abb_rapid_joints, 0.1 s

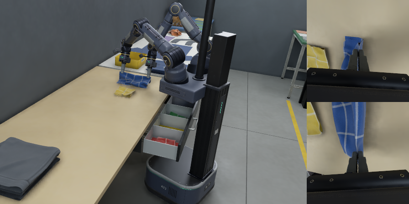R joints -34 55 -14 109 29 27 -22, 373 34 873, -12 31 -94, 33 -88 -33, 2. L joints -16 71 -2 61 -35 71 55, 570 107 872, -12 32 -94, 33 -88 -34, 2. Torso joints 579. Base. Camera -880 1709 1633, 52 -74 -42, -79 -61 8
T_ROB_R: MoveAbsJ [-34.1,55.3,-14.3,108.8,29.3,27.0,-21.7], vmax, fine, tool0;
T_ROB_R: g_MoveTo 2.2;
T_ROB_L: MoveAbsJ [-15.8,71.2,-2.4,60.8,-34.8,70.6,55.0], vmax, fine, tool0;
T_ROB_L: g_MoveTo 2.3;
Set_torso [579.1];
Set_base [0.0,0.0,0.0];

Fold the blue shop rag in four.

T_ROB_R: MoveAbsJ [-26.7,55.8,-10.5,108.6,30.1,26.3,-27.3], vmax, fine, tool0;
T_ROB_R: g_MoveTo 0.0;
T_ROB_L: MoveAbsJ [-17.7,75.5,-3.4,55.9,-35.3,74.0,55.5], vmax, fine, tool0;
T_ROB_L: g_MoveTo 0.0;
